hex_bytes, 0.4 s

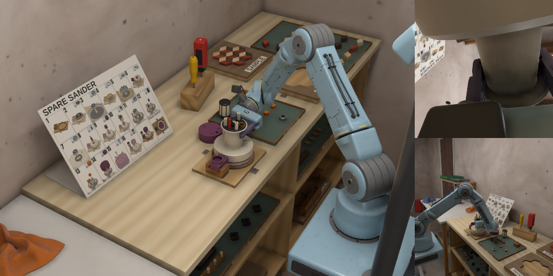R 56 1013 1429, -66 21 -72, 74 0 -67, 57. Base. Camera 1948, -1 60 80, 100 1 0

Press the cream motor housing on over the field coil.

84280481980080080055B800800800
